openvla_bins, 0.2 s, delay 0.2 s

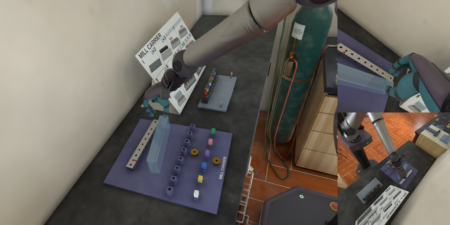R -37 3 822, 13 73 68, -92 -17 35, 31, tips 15 24 125, 23 70 126, 6 70 126, -10 40 66, -22 39 59. Base. Camera 673, -13 -72 -68

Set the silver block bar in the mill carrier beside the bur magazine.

115 155 134 128 128 128 83 128 128 128 128 128 128 128 128 128 128 128 128 128 128 128 128 128 128
